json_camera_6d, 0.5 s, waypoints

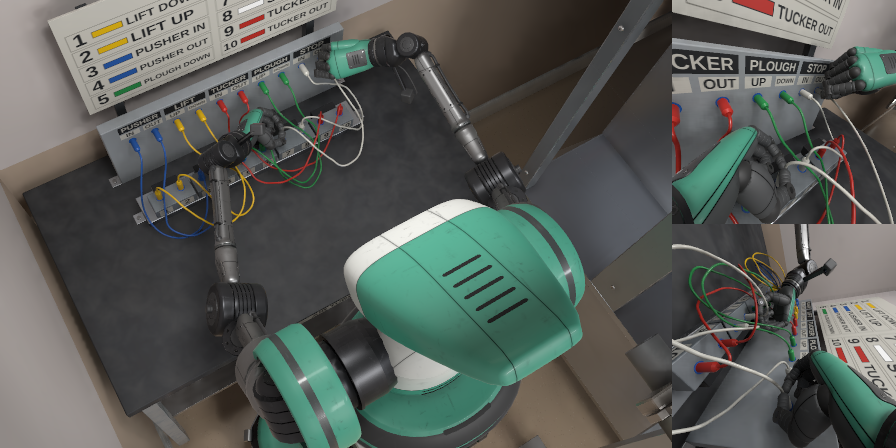R -24 -350 1623, -50 -20 84, -84 37 -41, 0, tips 19 38 105, 19 53 107, 6 43 68, -9 40 61, -21 40 55. L -114 -204 1631, 68 15 71, 20 90 -38, 0, tips 19 -38 105, 19 -51 107, 7 -44 68, -10 -40 60, -21 -40 55. Base. Camera 1492, 7 -40 -91
{"right": {"position": [-0.024, -0.350, 1.623], "rotation": [0.231, 0.909, 0.346, -0.836, 0.368, -0.408], "gripper": 0.000, "thumb": [0.019, 0.038, 0.105], "index": [0.019, 0.053, 0.107], "middle": [0.006, 0.043, 0.068], "ring": [-0.009, 0.040, 0.061], "little": [-0.021, 0.040, 0.055]}, "left": {"position": [-0.114, -0.204, 1.631], "rotation": [0.702, -0.400, -0.589, 0.200, 0.904, -0.377], "gripper": 0.000, "thumb": [0.019, -0.038, 0.105], "index": [0.019, -0.051, 0.107], "middle": [0.007, -0.044, 0.068], "ring": [-0.010, -0.040, 0.060], "little": [-0.021, -0.040, 0.055]}, "base": [0.000, 0.000, 0.000]}

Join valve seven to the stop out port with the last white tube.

{"right": {"position": [-0.007, -0.336, 1.601], "rotation": [0.233, 0.910, 0.344, -0.835, 0.368, -0.409], "gripper": 0.010, "thumb": [0.017, 0.030, 0.106], "index": [0.018, 0.064, 0.108], "middle": [0.006, 0.043, 0.075], "ring": [-0.010, 0.040, 0.066], "little": [-0.021, 0.039, 0.058]}, "left": {"position": [-0.116, -0.217, 1.589], "rotation": [0.718, -0.369, -0.590, 0.197, 0.921, -0.336], "gripper": 0.011, "thumb": [0.018, -0.029, 0.107], "index": [0.017, -0.065, 0.108], "middle": [0.007, -0.045, 0.072], "ring": [-0.010, -0.040, 0.066], "little": [-0.021, -0.039, 0.060]}, "base": [0.000, 0.000, 0.000]}
